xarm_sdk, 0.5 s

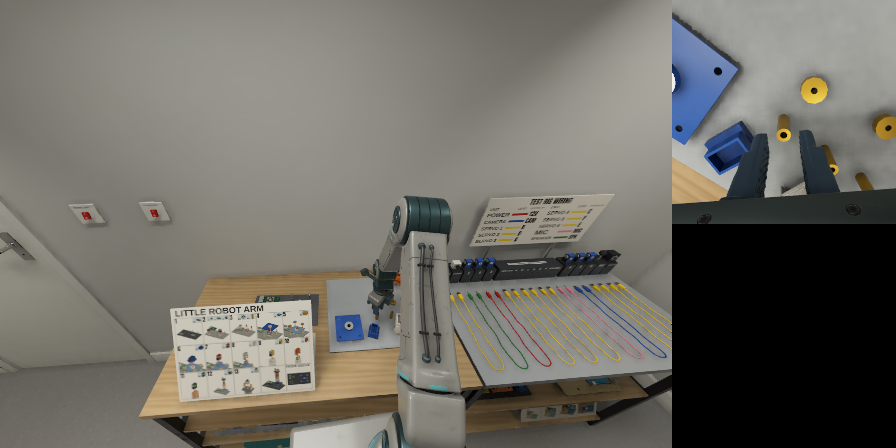R 523 -94 72, 0 0 -100, 65 -76 0, 25. Base. Camera 11 139 857, 81 -10 -57, -12 -99 0
arm.set_servo_cartesian([523.5, -94.5, 72.2, -179.9, 0.1, 40.9])
arm.set_gripper_position(194)
base.move(0.0, 0.0, 0.0)

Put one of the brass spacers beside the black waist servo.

arm.set_servo_cartesian([523.0, -94.0, 41.5, -179.9, 0.1, 40.9])
